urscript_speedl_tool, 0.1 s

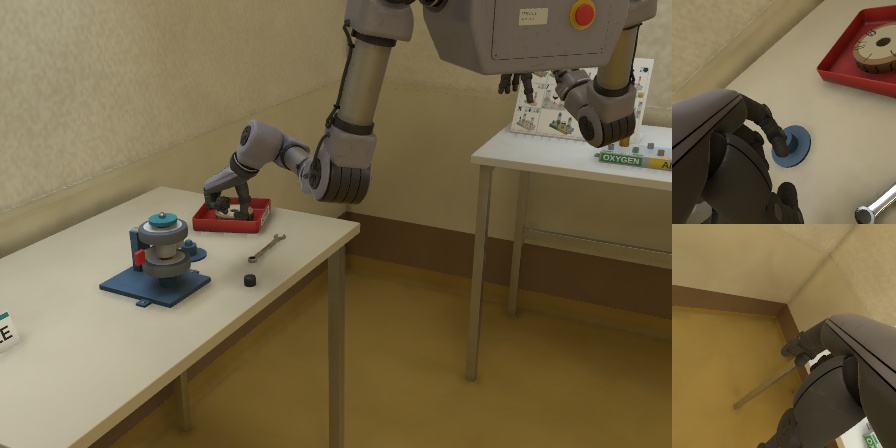R 450 412 1908, 0 100 0, -33 0 94, 96, tips 15 -12 123, 26 105 124, 5 106 125, -16 106 122, -40 102 103. L -238 626 1610, 1 100 0, 86 0 -51, 12, tips 15 -27 108, 23 -66 110, 5 -43 74, -11 -40 66, -27 -38 60. Base. Camera 737, 0 37 93, 100 0 0

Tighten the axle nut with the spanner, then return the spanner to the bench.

speedl(in_tool([0.000, 0.000, 0.000, 0.00, 0.00, 0.00]), a=5) # right
rq_move(0) # right
set_thumb([0.000, 0.000, 0.000]) # right
set_index([0.000, 0.000, 0.000]) # right
set_middle([0.000, 0.000, 0.000]) # right
set_ring([0.000, 0.000, 0.000]) # right
set_little([0.000, 0.000, 0.000]) # right
speedl(in_tool([0.185, 0.060, 0.134, -0.01, 0.02, -0.93]), a=5) # left
rq_move(222) # left
set_thumb([0.000, 0.000, 0.000]) # left
set_index([0.000, 0.000, 0.000]) # left
set_middle([0.000, 0.000, 0.000]) # left
set_ring([0.000, 0.000, 0.000]) # left
set_little([0.000, 0.000, 0.000]) # left
set_base([0.000, 0.000, 0.00])
